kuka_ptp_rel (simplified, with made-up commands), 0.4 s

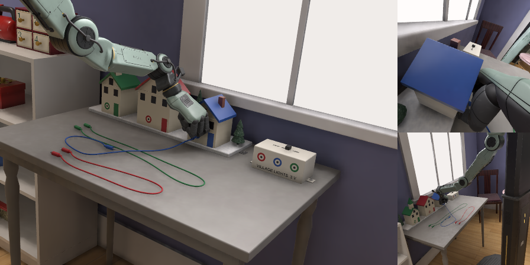R joints -13 36 41 -35 -63 106, 770 64 824, 26 17 -95, 29 -95 -9, 0, tips 22 48 129, 26 62 128, 8 53 80, -13 50 72. Torso joints 753. Base. Camera -141 -1081 1347, 59 73 -33, 79 -60 9

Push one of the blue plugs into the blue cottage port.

PTP_REL {A1 0.22, A2 -5.56, A3 7.99, A4 -0.83, A5 2.52, A6 1.73}
GRIP(11.3)
SET_thumb({thumb_x -0.8, thumb_y -14.1, thumb_z 3.0})
SET_index({index_x -2.7, index_y 16.2, index_z 2.0})
SET_middle({middle_x 0.0, middle_y -0.1, middle_z 8.9})
SET_ring({ring_x 0.0, ring_y -1.1, ring_z 6.1})
